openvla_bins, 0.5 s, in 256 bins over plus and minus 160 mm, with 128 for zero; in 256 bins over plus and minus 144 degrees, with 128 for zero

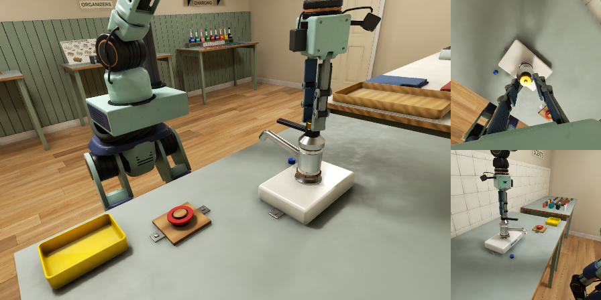R 179 -70 533, 7 89 44, 9 43 -90, 39. Base. Camera 374, -6 -90 -44

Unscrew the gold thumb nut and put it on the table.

128 128 128 130 154 141 73 128 128 128
